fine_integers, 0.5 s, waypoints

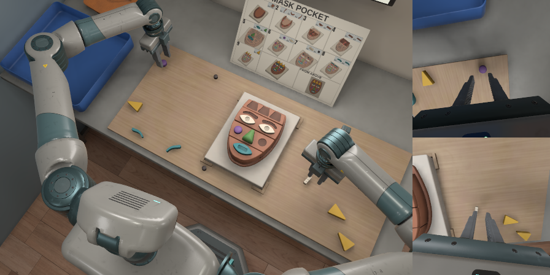R 507 -246 84, 0 0 -100, -25 -97 0, 25. L 660 435 69, -1 -1 -100, 100 0 -1, 42. Base. Camera 66 -211 1264, 30 26 -92, 51 -86 -8
50670,-24614,8435,31137,-3901,-60,2544,65994,43492,6858,-22191,-22214,140,4175,0,0,0

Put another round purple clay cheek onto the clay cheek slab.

50665,-24640,8422,31149,-3902,-70,2544,66728,45360,5824,-22180,-22241,-42,4175,1,2,-2
